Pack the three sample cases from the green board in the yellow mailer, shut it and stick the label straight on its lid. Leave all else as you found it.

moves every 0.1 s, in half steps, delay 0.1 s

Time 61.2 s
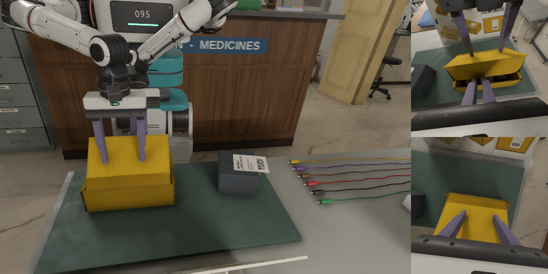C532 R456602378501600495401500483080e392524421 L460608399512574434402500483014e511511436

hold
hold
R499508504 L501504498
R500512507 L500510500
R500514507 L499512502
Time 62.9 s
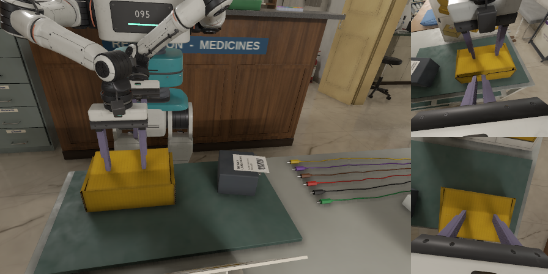C532 R455612382501600495401500483080e390528420 L458605410512574434402500483014e508509437

R501516498
L500500500
hold
hold
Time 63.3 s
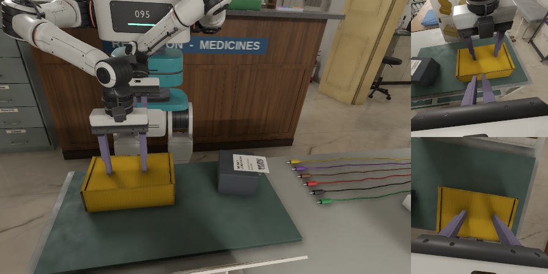C532 R455615382501600495402500483080e390529420 L458604412512574434402500482014e507509437

hold
hold
hold
L500502497
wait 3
R501478498500500500460 L525498493505502503526
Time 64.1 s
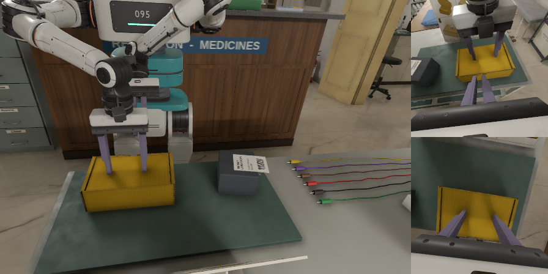C532 R455615382501600495402500483080e390529420 L458604411512574434402500482014e507509437

R495452497500500500460 L550496484510506507500
R474434491496500499460 L572494478515508510500e620472524
R448434487493500500500 L585492477518510513500e641472544
R430442482491500499500 L590492478520510514500e649484560
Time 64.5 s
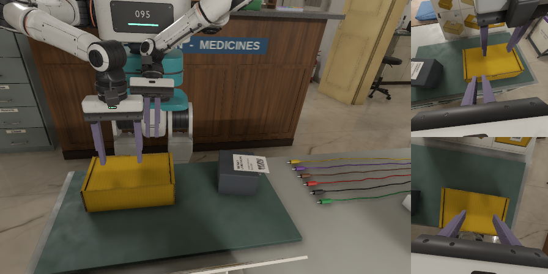C532 R451604381501600493402500483080e387525420 L470603408504580440401495487019e523506440

R426452479493502500500 L591496479520510514500e652516572
R438464483494502501460 L593498480520510514500e647540583
R457474489496500499479 L596500480520510514500e628550589
R477486494 L597502481520512514500e599542588
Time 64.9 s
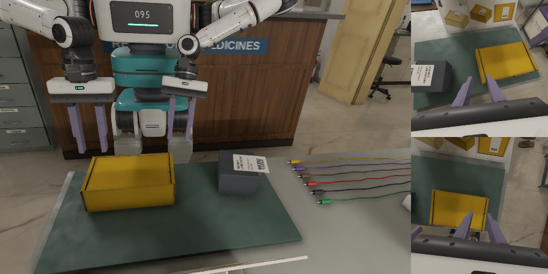C532 R437595377502599487401500483040e372518423 L490602403491588453401486493040e556508455

R490494497 L598502484521512512500e572528578
L598502484521512512500e551520566
L596504485518512513500
L595508487518512513500
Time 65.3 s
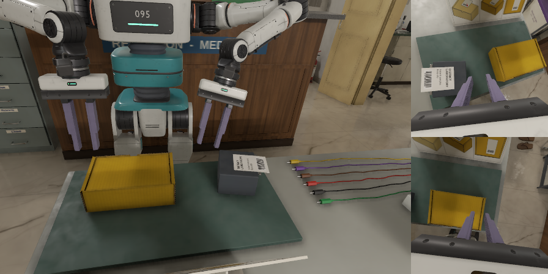C532 R435593376503599486401500483030e369517424 L512602399477592468403476499040e573515473

L596508490521512512500
L597510491521510512500
L596512490518510513500
L597512491518512513500
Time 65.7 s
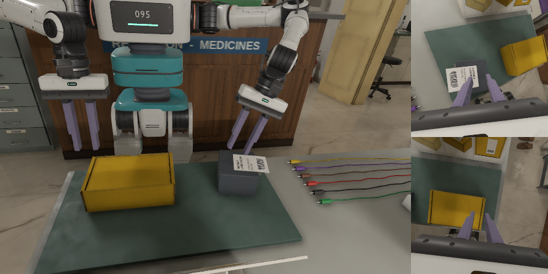C532 R435593376502599487401500483030e369517424 L533604397466593484406466502040e577522478

L595514491519512511500
L586522490517510510500
L575530492513508509500
L545536495507504505500
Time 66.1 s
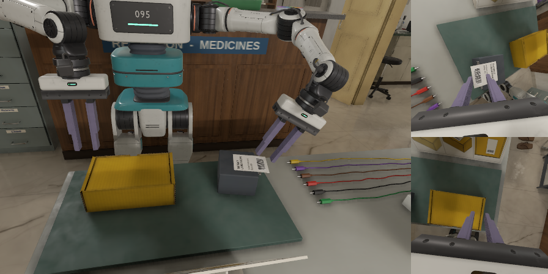C532 R435593376502599486401500483030e369517424 L555609395455589501411455504040e571530466

L514538498503502500500
R500500500 L503528500
L501514498
hold
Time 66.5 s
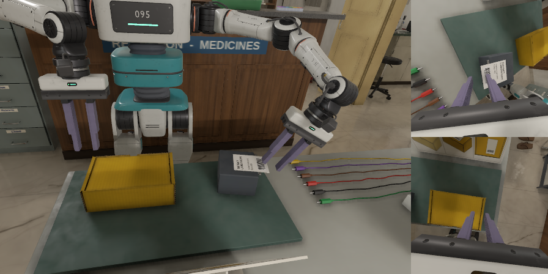C532 R435593376502599487401500483030e369517424 L556615395454589502411454505040e569534464

hold
hold
L483500500
L463500500
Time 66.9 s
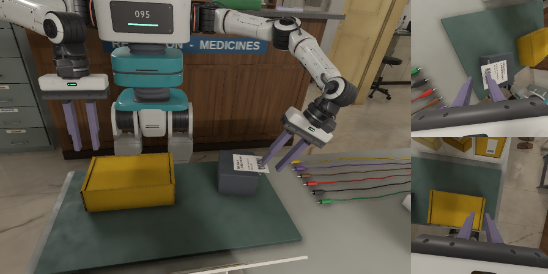C532 R435593376502599487401500483030e369517424 L555615395455589502411455505040e570534464

L460496501e505484503
L470492501
L480484500
L492480501
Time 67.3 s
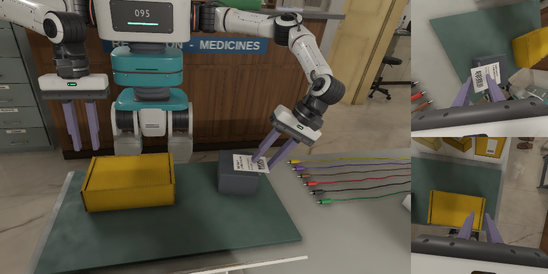C532 R435593376502599487401500483030e369517424 L548614395455589502411455505040e570531465

L493484500
hold
hold
hold
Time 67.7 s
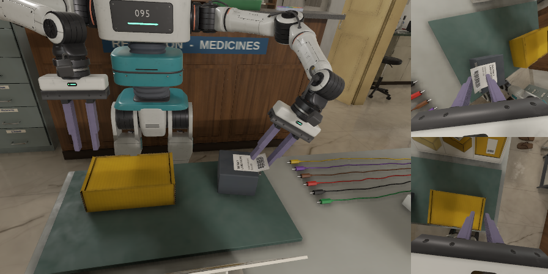C532 R435593376502599487401500483030e369517424 L547611395455589502411455505040e571530465

L500500500500500500460
hold
hold
hold
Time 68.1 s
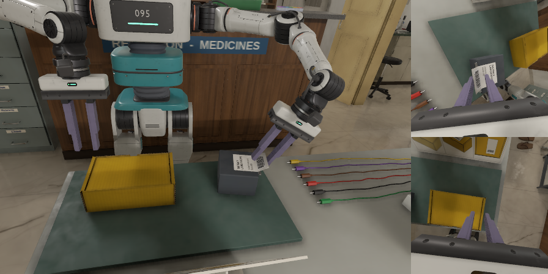C532 R435593376502599487401500483030e369517424 L547611395455589502411455505022e571530465

hold
hold
L502498501
L503474500
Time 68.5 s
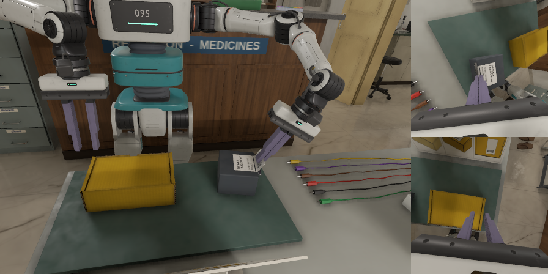C532 R435593376502599487401500483030e369517424 L547611395455589502411455505000e571530465

L503446500
L503420500
L496406499499498502500
L472416495489494509500
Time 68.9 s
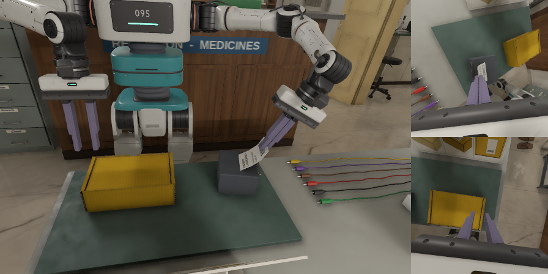C532 R435593376502599487401500483030e369517424 L547598395455589501411455504000e572525467

L447438492476488517500
L427468489465482524500
L414492486462476532500e537520578
L410502485464472536500
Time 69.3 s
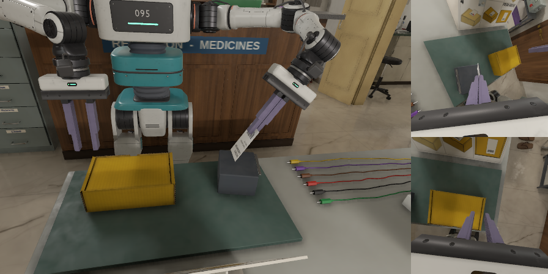C532 R435593376502599487401500483030e369517424 L535587393444580479417444505000e578523479

L410500485469470540500
L412500489475466541500
L414502490481462540500
L415502488488460541500
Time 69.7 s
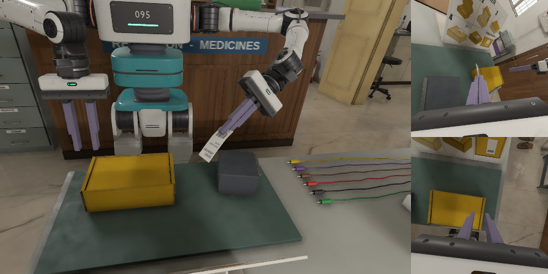C532 R435593376502599487401500483030e369517424 L515587390434555449435424501000e583529492

L417504490493458541500
L417506490498456538500
L418506491502456536500
L417508492508454533500e472534429
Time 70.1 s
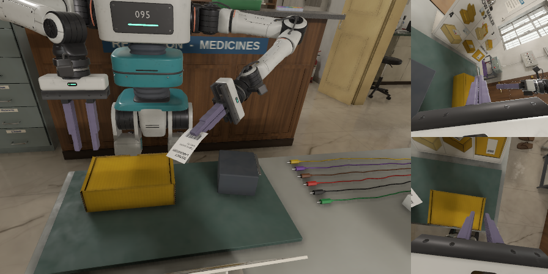C532 R435593376502599487401500483030e369517424 L497587387441534427462408489000e583535491

L419512493513452529500e457538408
L421516493515450523500e432536382
R503500500 L421516493516450519500
R523500492 L417520495519448511500
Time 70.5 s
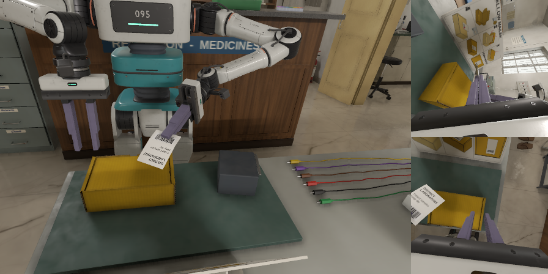C532 R435593376502599487401500483030e370517424 L477590386467532411492405468000e568545464

R549500483 L416520497522448503500
R568500477 L418520498521448498500
R575498475 L422516499519452491500e321534424
R564498479 L437512502514464488500e353518454
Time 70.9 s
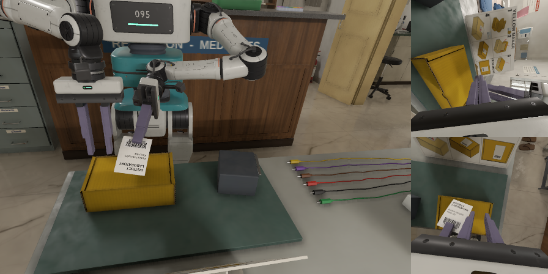C532 R446593372502599487401500483030e379518422 L460595385497545411506411455000e542554445

R547498487 L456506503510476490500e395510479
R526498491 L478504504503486495500
R511500495 L490502500501494498500
R502500497
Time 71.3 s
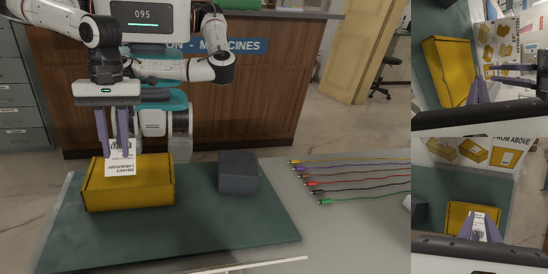C532 R455593370502599487401500483030e391520421 L452596386515550415509413451000e518557438

hold
hold
R500516503 L500522500
R498534506 L498544503
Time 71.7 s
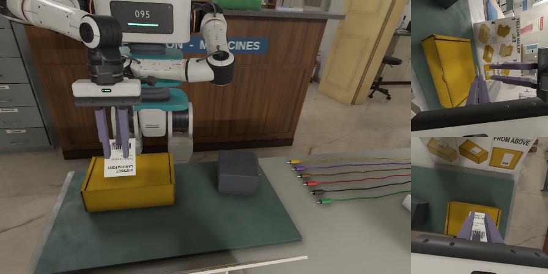C532 R455593370502599487401500483030e392520421 L452596386515550415509413451000e517557438

R497546508 L496548509
R498546506 L497540515
R499542504 L497534515
R499536502 L497528510
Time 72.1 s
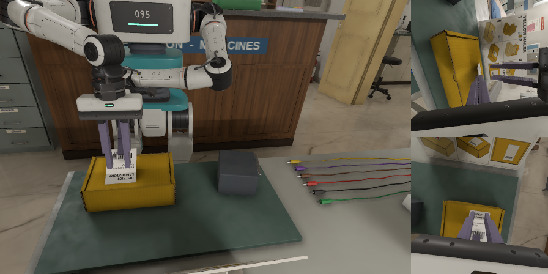C532 R454603371502599487401500483030e391524421 L451606388515550415508413451000e516562440

R499532502500498500500 L499526509
R499530502 L500524507
R499528502 L500516503
R502528501
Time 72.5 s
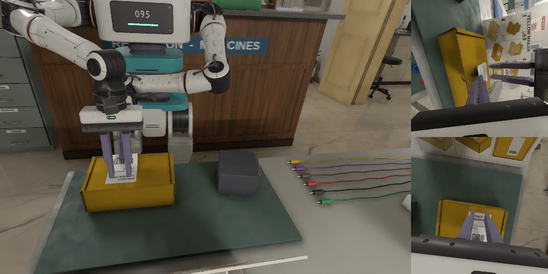C532 R454610371502599487402500482030e391527420 L451612390515550415508413451000e515565442

R502526501 L500500500
R500522500
R498514499
hold
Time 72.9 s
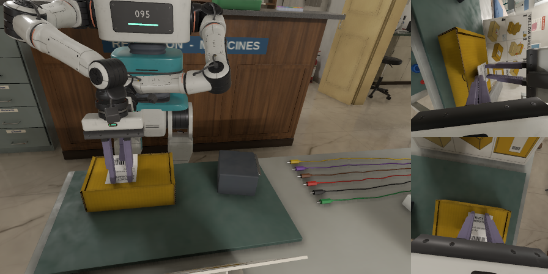C532 R454614372503599486402500482030e391530420 L451612390515550415508413451000e515565442

hold
L500502500500500500510
L500500500500500500509
L500500500
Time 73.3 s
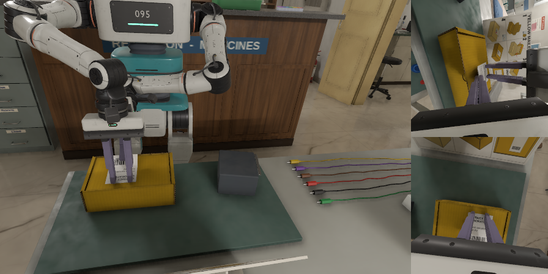C532 R454614372503599487402500482030e391530420 L451612390515550414508413451000e515566442

hold
hold
hold
L498496506
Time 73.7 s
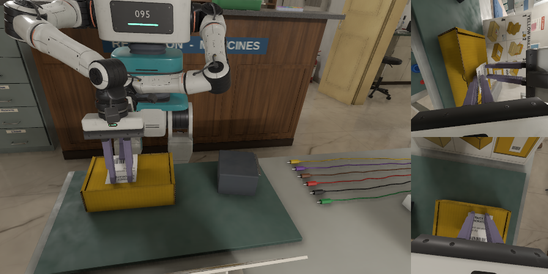C532 R454614372503599487402500482030e391530420 L451612390515549414508413451008e515566442

L496488519e495494497
L496480527e493492495
L500478527
R499506502 L513476524
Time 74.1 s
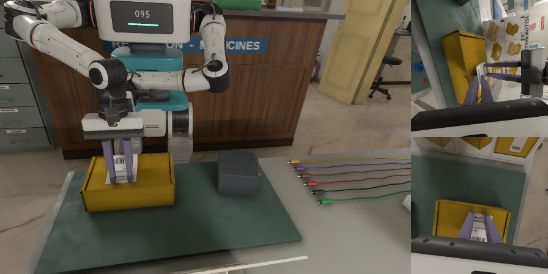C532 R454614372503599487402500482030e391530420 L450609394515550414508413451008e514565441

R498496503 L532474518
R495490521 L554470514
R493492544 L571464514500498500500
R492504546 L577460513
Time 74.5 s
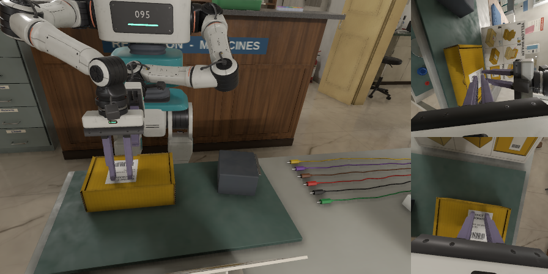C532 R454613375502599487402500482030e390529420 L459602398514550415509413451008e521563441

R494518525 L573462511e572470510
R499520509 L565470509e562468510
L550476509
R499506504 L531486505
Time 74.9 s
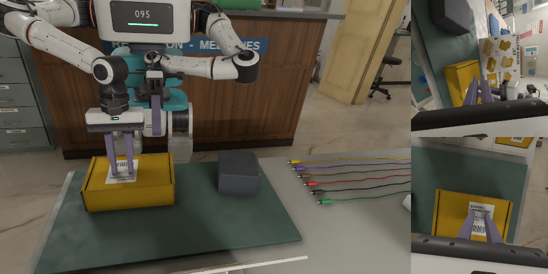C532 R453614380503599486402500482030e386528420 L474595401515550415509413451008e536556443

R499494504 L513494499
R498490520
R493492544e479480502
R491504547
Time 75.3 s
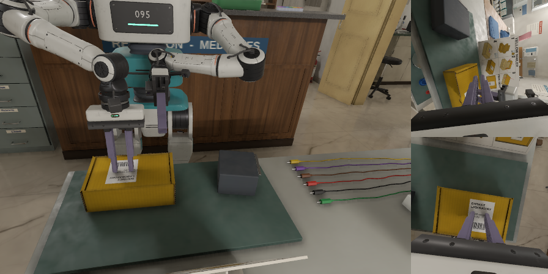C532 R452613385502599487402500482030e383526421 L477593401515550415509413451008e540555445

R493516527
R499520509
hold
hold
hold
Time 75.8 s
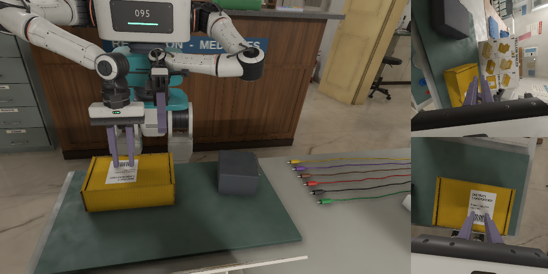C532 R451615388503599486402500482030e382526421 L477593402515550415509413451008e540555445

R502486501500500500540 L501478498500500500540
R497460500500500500540 L500454500500500500540
R485430494500500500540 L500446500500500500540
R469418492500500500540 L500454500500500500540
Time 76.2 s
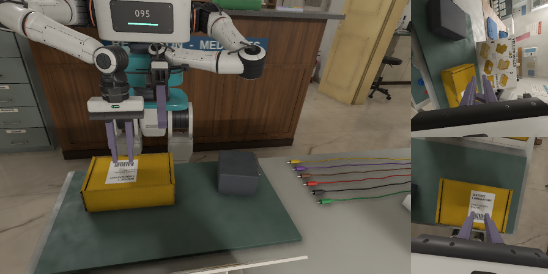C532 R451609388502599486402500482030e381524421 L477587402515550415509413451029e540553444

R452420488500500500540 L500474500500500500540
R438428483
R434434482
R439442486
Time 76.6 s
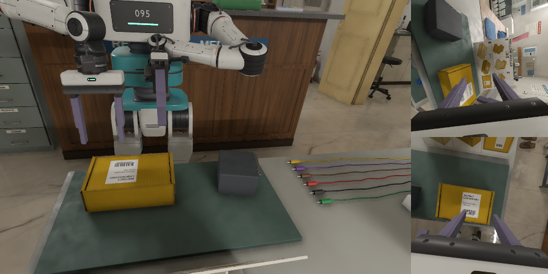C532 R439592385503599486402500482080e371516424 L477582402515550415509413451080e540550443

R452454488
R467468491
R482484494
R492494497
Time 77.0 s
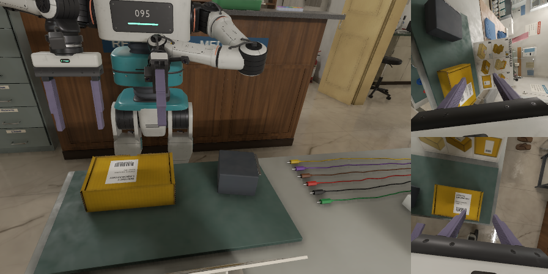C532 R430583383503599486402501482080e362512427 L477582402515550415509413451080e540550443

hold
hold
hold
hold
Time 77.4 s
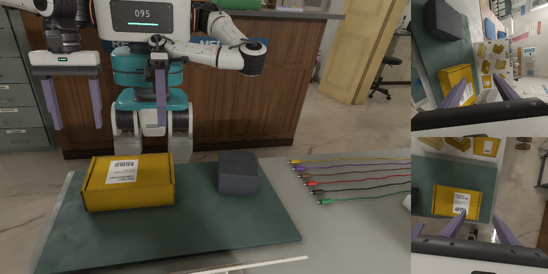C532 R429582383503599486402500482080e362511428 L477582402515550415509413451080e540550443

hold
hold
hold
hold
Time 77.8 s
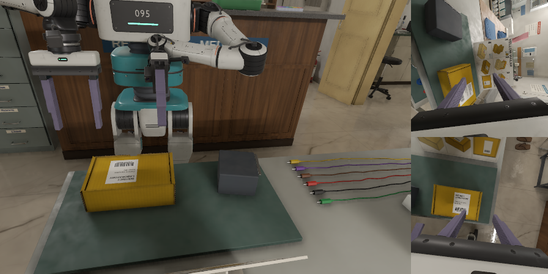C532 R429582383503599486402500482080e362511428 L477582402515550415509413451080e540550443

done
